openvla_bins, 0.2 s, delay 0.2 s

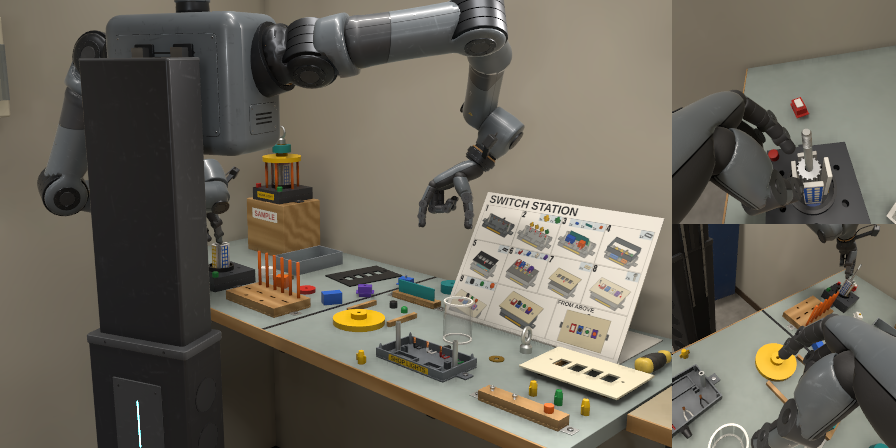R 227 -5 1587, -8 99 -10, -91 -3 42, 53, tips 17 -1 124, 28 94 125, 6 44 75, -13 40 66. L -320 37 1973, 31 81 49, 84 0 -54, 13, tips 16 -25 123, 25 -67 125, 6 -43 70, -13 -42 62. Base. Camera 581, -1 -98 -21

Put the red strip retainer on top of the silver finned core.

128 128 128 128 128 128 142 128 128 128 128 128 128 128 128 128 128 128 128 137 100 120 129 160 136 103 128 131 128 128 125 128 128 128 128 128 128 128 128 128 128
